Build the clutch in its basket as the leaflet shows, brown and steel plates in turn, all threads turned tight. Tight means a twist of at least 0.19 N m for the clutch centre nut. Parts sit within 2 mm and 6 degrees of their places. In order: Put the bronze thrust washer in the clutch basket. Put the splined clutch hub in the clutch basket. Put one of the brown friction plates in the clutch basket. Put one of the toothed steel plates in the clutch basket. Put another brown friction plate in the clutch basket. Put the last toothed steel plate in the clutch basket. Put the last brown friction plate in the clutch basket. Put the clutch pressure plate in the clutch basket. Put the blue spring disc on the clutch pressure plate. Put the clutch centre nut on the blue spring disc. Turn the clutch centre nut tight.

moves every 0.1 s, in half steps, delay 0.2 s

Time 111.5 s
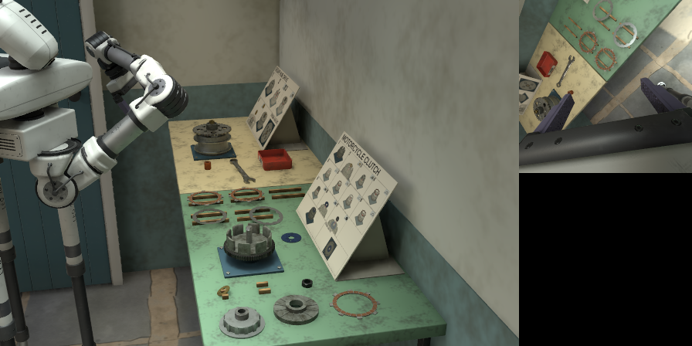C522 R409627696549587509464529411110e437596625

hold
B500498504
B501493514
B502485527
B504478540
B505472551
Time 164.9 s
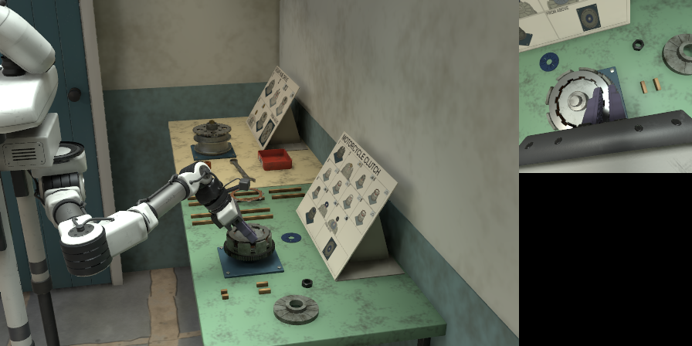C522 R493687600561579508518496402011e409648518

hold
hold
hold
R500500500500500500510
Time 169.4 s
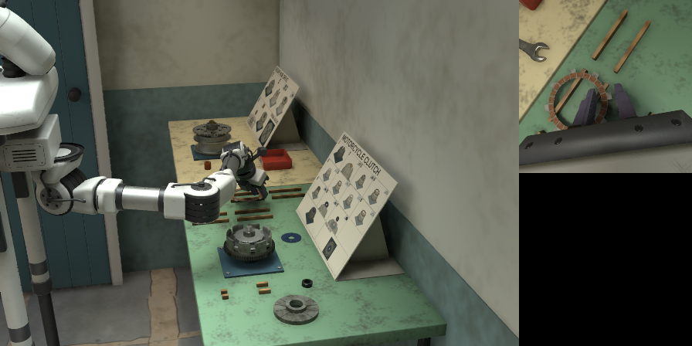C522 R496705708532581549584500446030e461655590

hold
hold
R500504500498500502470
hold
hold
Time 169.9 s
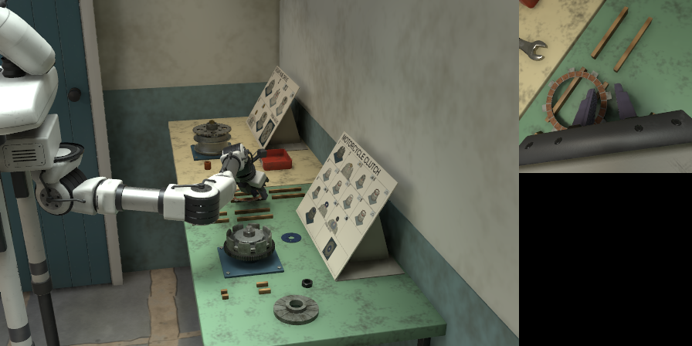C522 R496706708532581550584500446030e460656590

hold
hold
hold
hold
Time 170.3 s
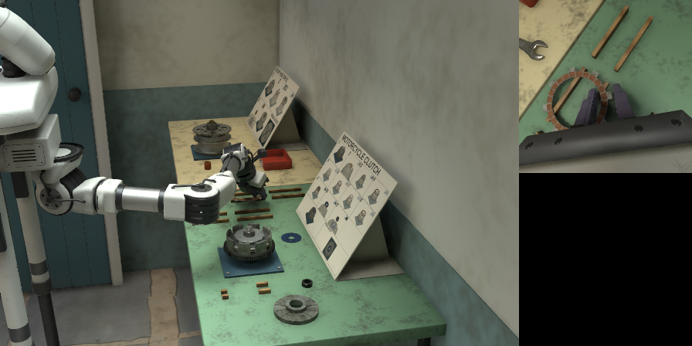C522 R495706708531581549584501446019e461656590

hold
R501484496
R501464490500502500500
R499452468500508500500
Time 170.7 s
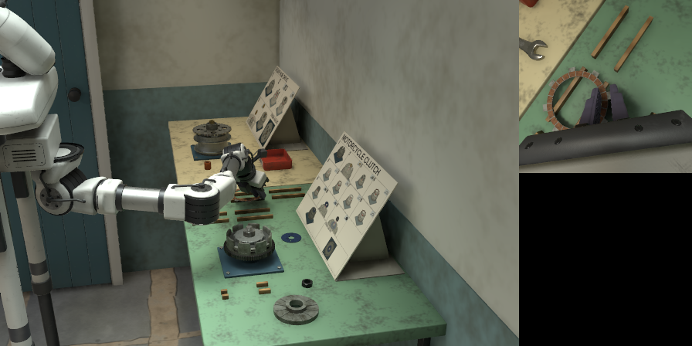C522 R495706708531581549584501446016e461656590

R498450444500512500500
R499456419500516500500e488470431
R498460403500520500500e481468422
R498466397500522500500e474472415
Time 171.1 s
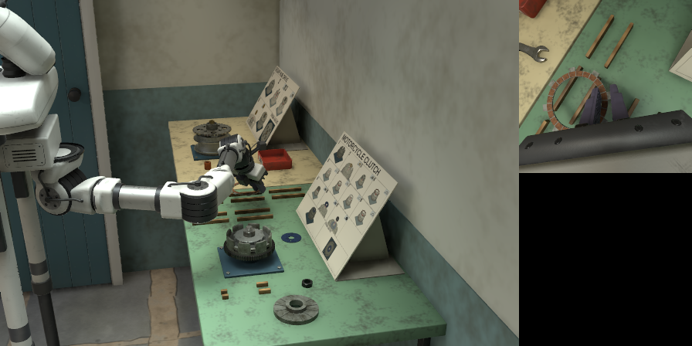C522 R495695699535581547580500440016e460652584

R497474393498522500500e470484417
R499474393498522500500e466486418
R499474391500522502500e458484417
R497480391500522502500e454490420
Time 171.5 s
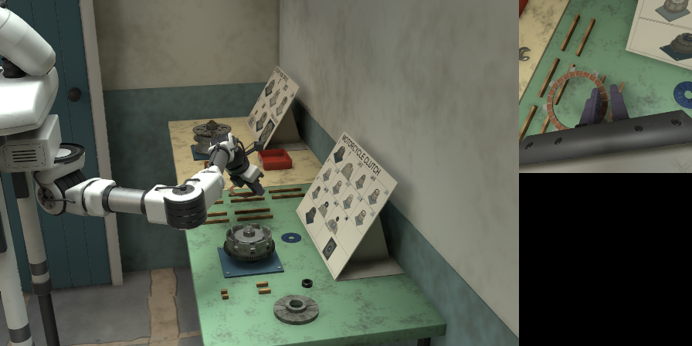C522 R495688676542581541569500428016e454646566

R499480391498522500500e451492422
R499478391498520500500e445486423
R497480391500520500500e439490426
R497480391500522500500e436490430
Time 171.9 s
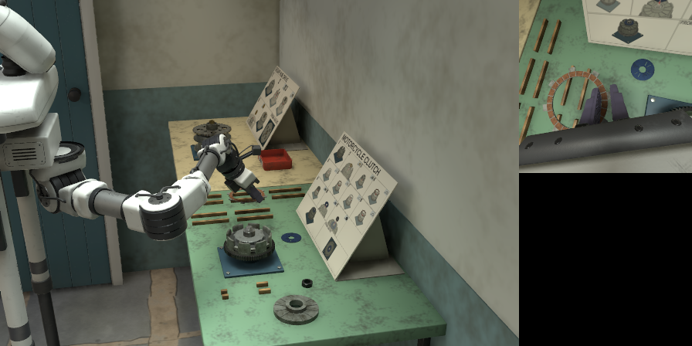C522 R495683652548581533557500417016e445644548

R499480391500522502500
R499480391500522502500
R497482391500522500500
R497490391498522500500e428500450
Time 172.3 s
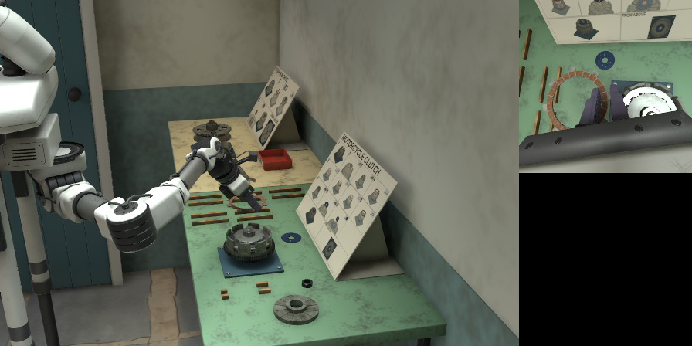C522 R494679628553581525542501409016e430642533

R497500395498520500500e427500454
R498516413500518500500
R499534434500516500500
R501542462500512500500
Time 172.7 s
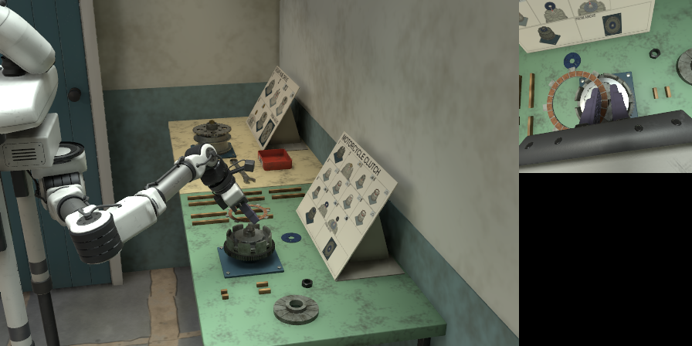C522 R493677605556581517528500404016e415643521

R500538484
R499522496
hold
hold
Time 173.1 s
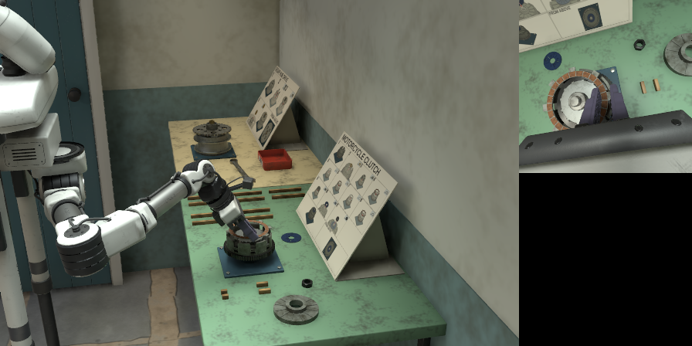C522 R493685598557581513521501402016e408648518

R500500500
hold
R502504500498502502500
R502508500
R500508500
R500508500
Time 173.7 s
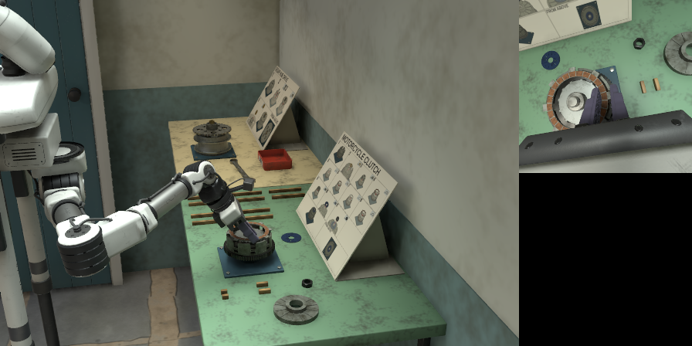C522 R493686598556582512521500402016e408648518

R500508500
R500506500
R500504500
hold
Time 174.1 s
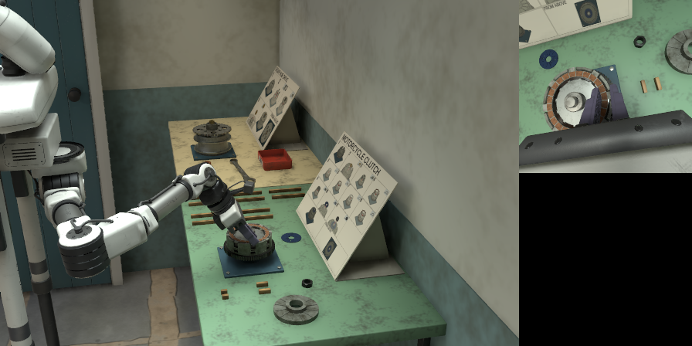C522 R493688598556582512521500402016e409649518

hold
R500500500500500500510
R500500500500500500508
hold
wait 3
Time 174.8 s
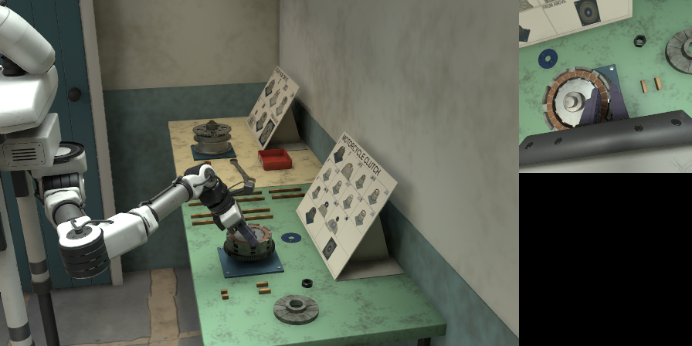C522 R493688598556582512521500402020e409649518

hold
hold
R503484495
R508470487500502500539
R521472463500508500500
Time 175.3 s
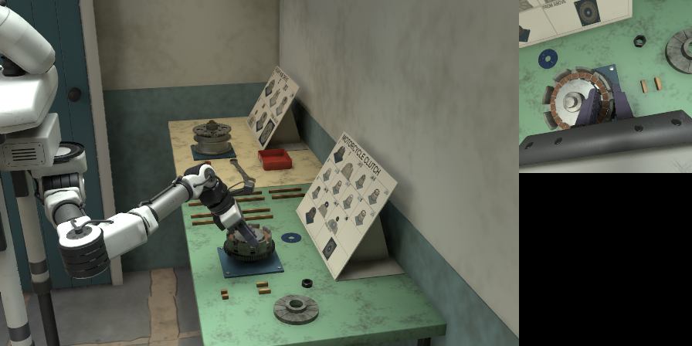C522 R493688598556582512521500402024e409649518

R534482439500514500500
R547492419500520500500e485494494
R553500406500522500500e485496494
R555508401500524500500e489500495
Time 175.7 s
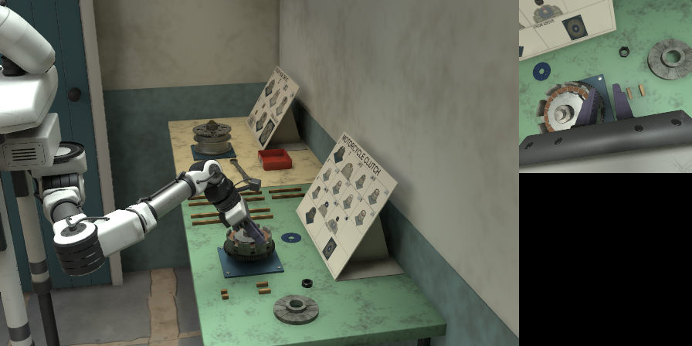C522 R499683588557582508513500401030e407647517

R553514402500524498500
R553520406500524498500
R552528410500524500500
R544542423500522500500
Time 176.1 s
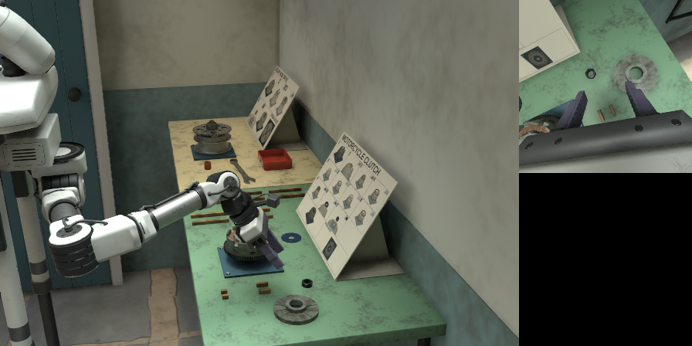C522 R511685567558582497495500400063e404647516

R532552441500520498500
R517550465498512498500
R508542487498506500500
R502524498
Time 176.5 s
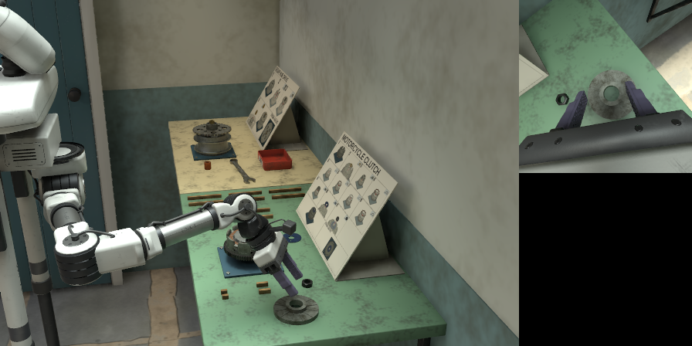C522 R519694552556582489480500402063e406652517

hold
hold
R500500500
R500502500
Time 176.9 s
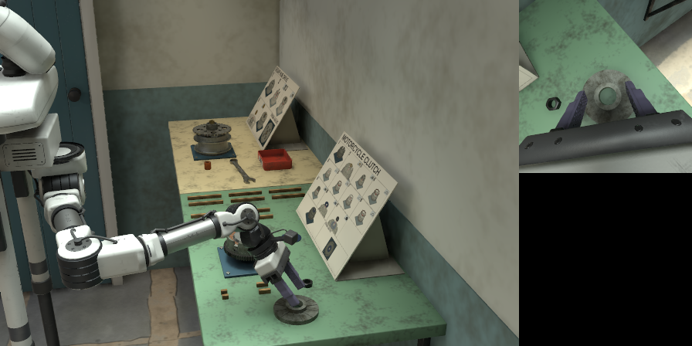C522 R520699551556582487478500402063e407655517

R500516500e500500500
R500528500502500500500
R502528500
R500524500
R500512500
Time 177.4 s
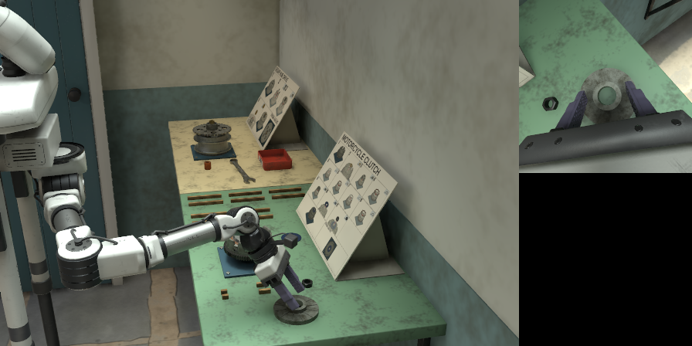C522 R520702551556582488478500402063e406656517

hold
hold
R500500500500500500471
hold
hold
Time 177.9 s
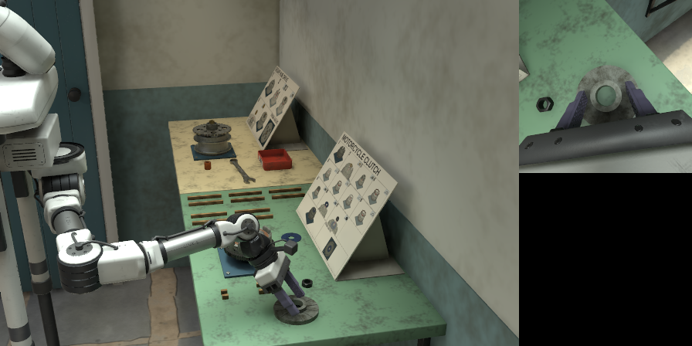C522 R520705551556582488478500402063e406658517

hold
hold
hold
hold
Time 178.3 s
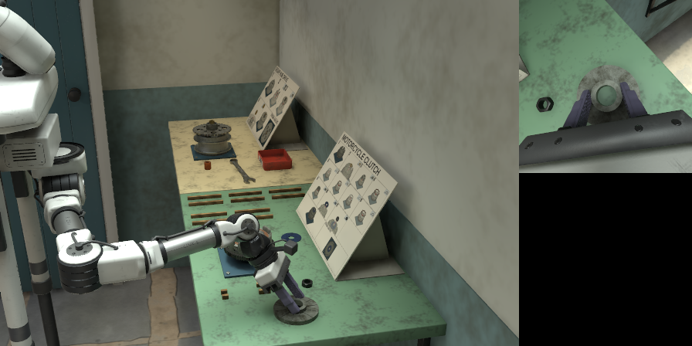C522 R520705551556582488478501402048e406658517

hold
R500480502
R497460507
R487444524500498500500
R478438546500496500500
R471438563500494500500
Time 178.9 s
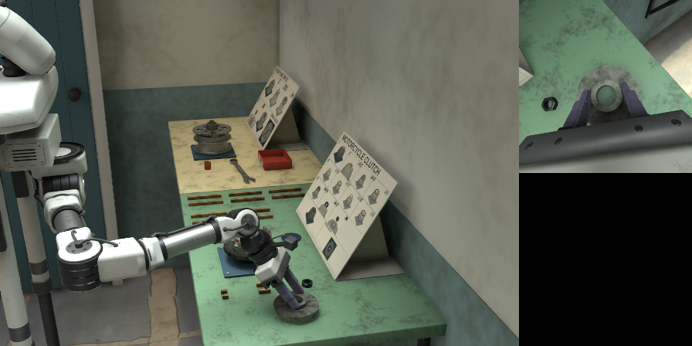C522 R520701552556582488478500402048e407656517

R462444576500494500500
R459450583500494500500e511462507
R460456587500494500500
R458460589500494500500
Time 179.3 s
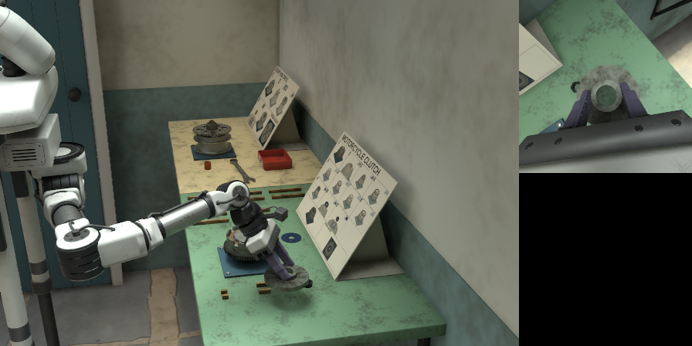C522 R514688564557582490482500402048e407649517

R458462589500494500500
R456464589500492500500
R456468589500492502500
R458478589500494502500e540472525
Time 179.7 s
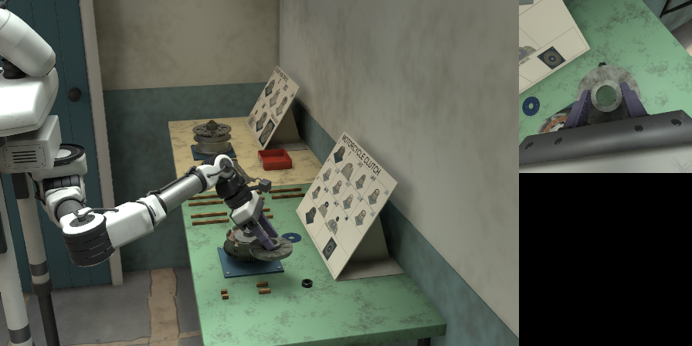C522 R504679583557581492486500401048e412642520

R460486587500494500500e542476528
R466502572500494500500e536486525
R473518554e529498520
R484528533e520508513
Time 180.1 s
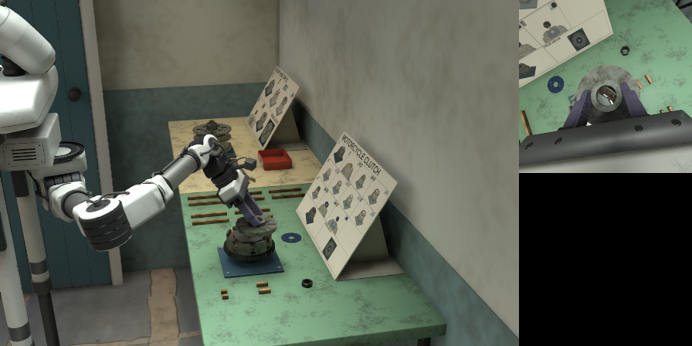C522 R495673602558582495491500400048e420637525

R492530515e508512503
R497518505500498500500
R498506502
R500500500
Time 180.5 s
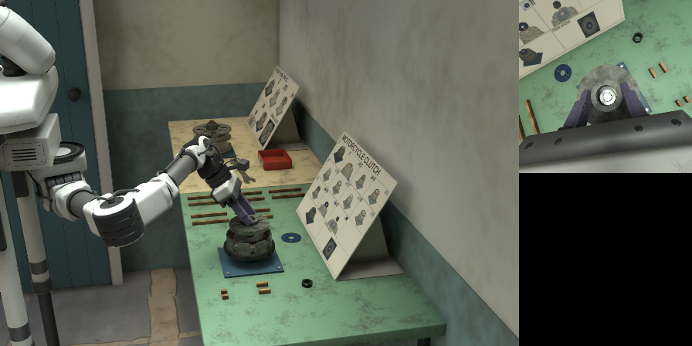C522 R491679610557582496493500400048e425638529

hold
hold
hold
R500502500502500500500
R500504500
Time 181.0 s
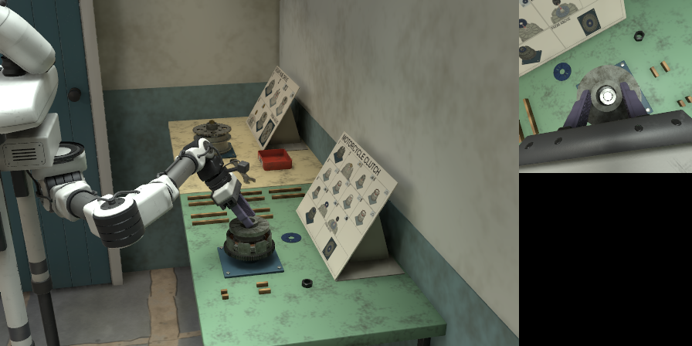C522 R491679611557582497494500400048e425638529

R500508498
R500514498
R500524500
R500530500
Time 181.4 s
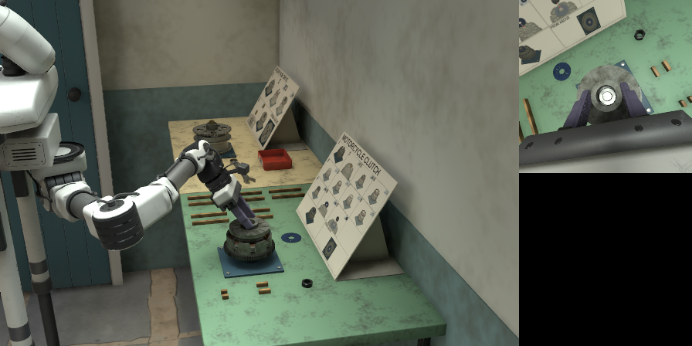C522 R491681610557582497494501400048e424639528

R500524500
R500514500
hold
R500504500
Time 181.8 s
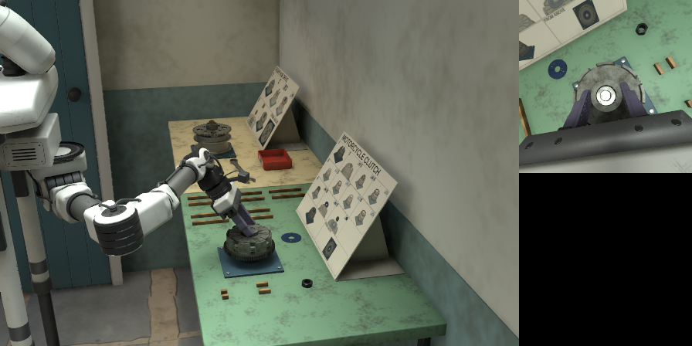C522 R491686611557582497494501400048e425642528

hold
hold
R500504500500500502510
hold
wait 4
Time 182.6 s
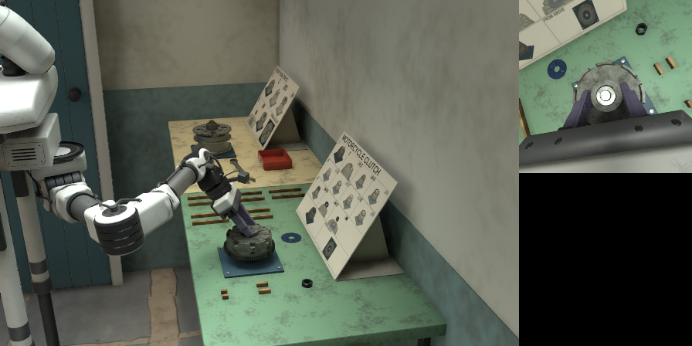C522 R491686611557582497494501400048e425642528

hold
hold
R502482502
R505464505500496500515
R517462518500488500500
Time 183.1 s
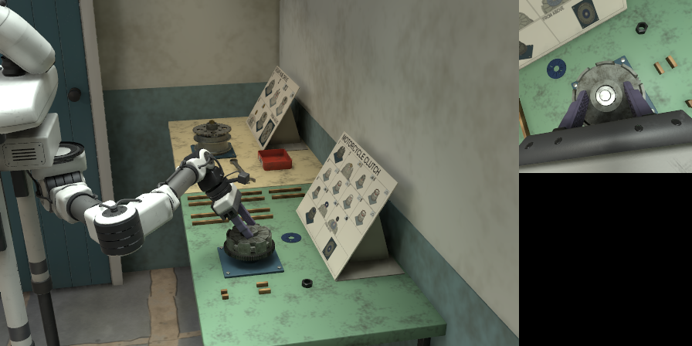C522 R491687611557582497494501400058e425642528

R529470532500482500500
R543486548500474500500
R553502559500468500500
R557516563500466498500e537512531
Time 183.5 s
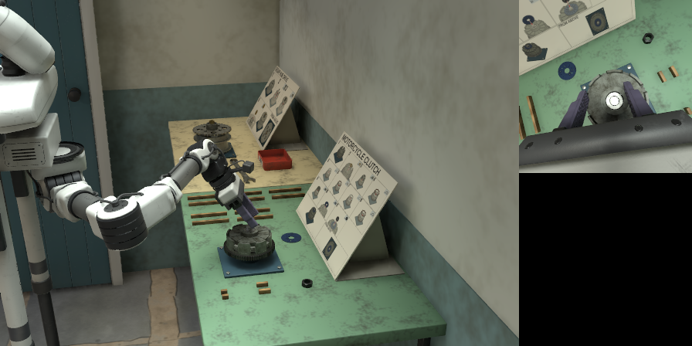C522 R494679614557582502501501400058e427639530

R557524563500466498500
R555528561500464498500
R553534559500464500500
R551540557502466500500
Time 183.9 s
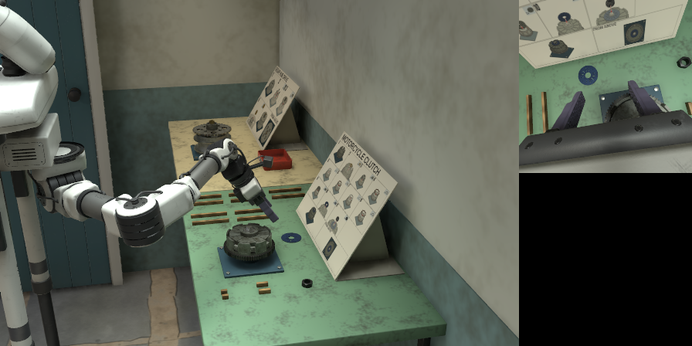C522 R507682627555582515526500403073e435642537

R546548554502466498500
R536554543500468498500
R527556531500472498500
R514550516500482498500
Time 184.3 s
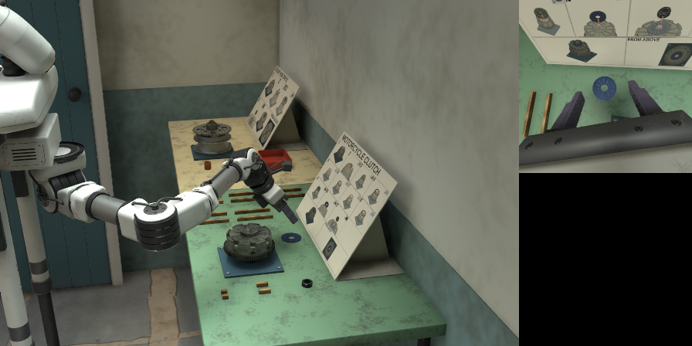C522 R517691640549582529550500414073e443649545

R505538505e500518502
R500520502500498500500e500504500
hold
hold
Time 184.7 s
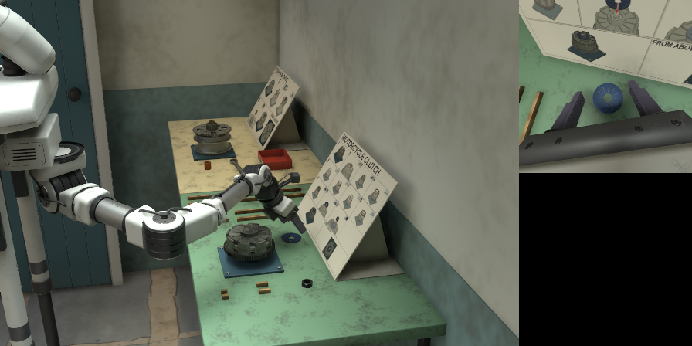C522 R521701644545582535562499421073e445656548

hold
R500518500
R498534500502500500500
R498534502
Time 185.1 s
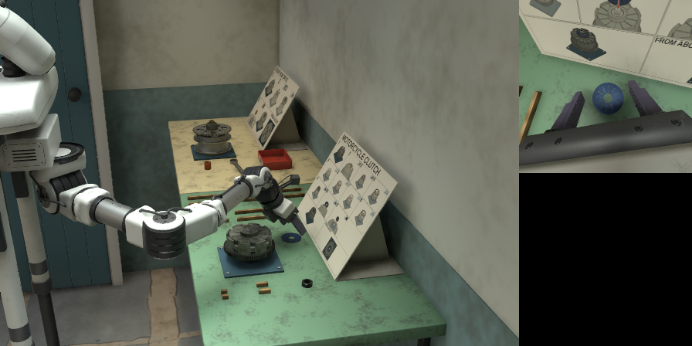C522 R521702644545582535562500422073e445656548

R500522500
R500514500
R500508500
hold
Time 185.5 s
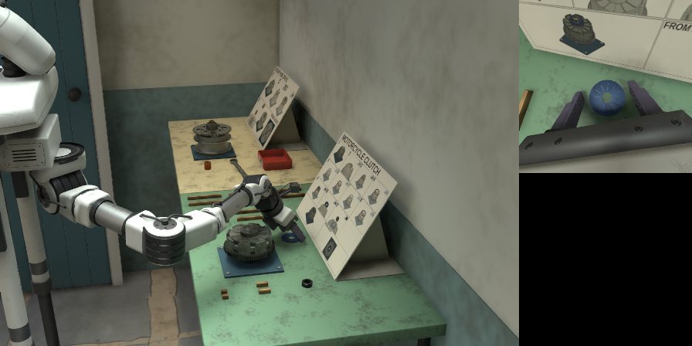C522 R521708645545581536562500422073e444659548

hold
hold
R500506500500500502469
hold
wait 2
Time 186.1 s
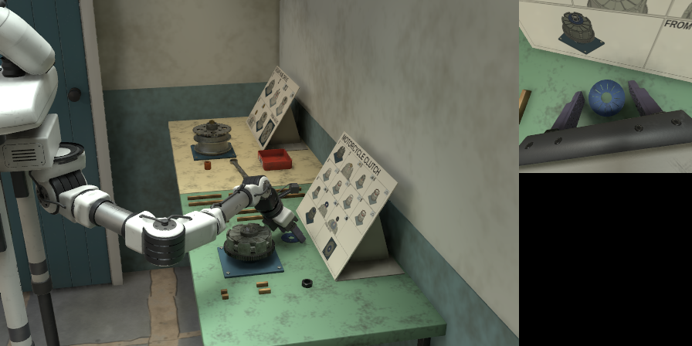C522 R521708645546581536562500422073e444660548

hold
hold
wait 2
R498486502
R496462501500502502500
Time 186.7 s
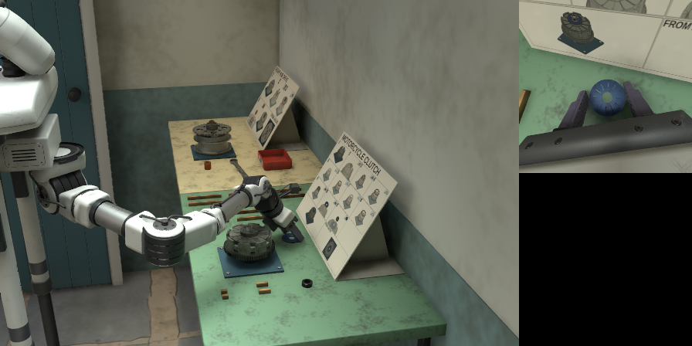C522 R521708644546581536562500422058e444660548

R490438489500504502500
R483426480500506500500e489458481
R488454486e492468487
R495486497
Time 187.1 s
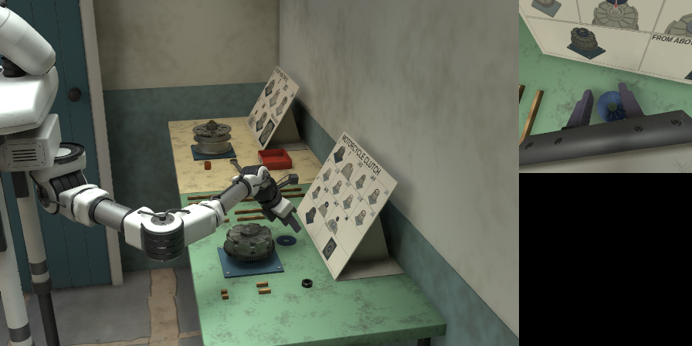C522 R519699643546582535560501420042e444656547

hold
hold
R498510498498500502531
R497522496495500507500
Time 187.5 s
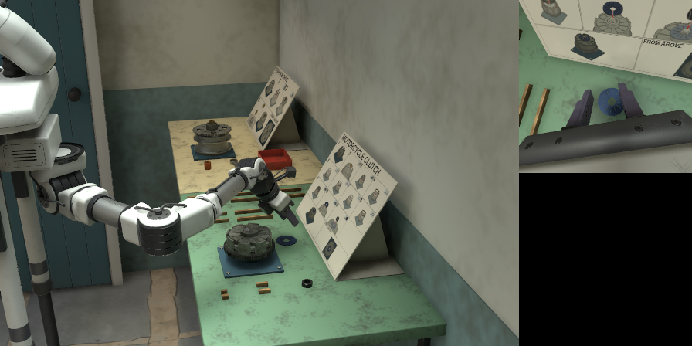C522 R518695642546582534559500420042e443652545

R497528494492500511500
R495526495490500514500
R495522497490500514500
R497518496493500509500
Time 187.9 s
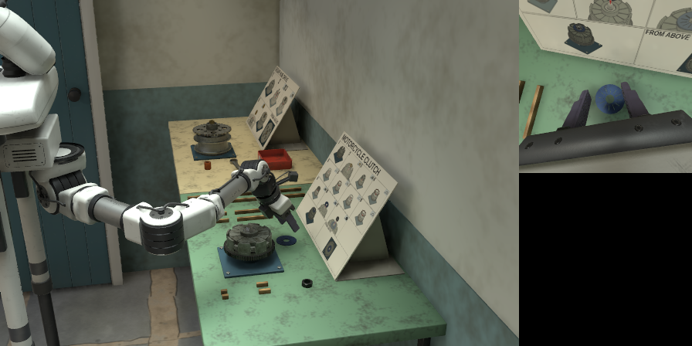C522 R518700641541586531559500420057e444652547

R499512496
hold
hold
hold
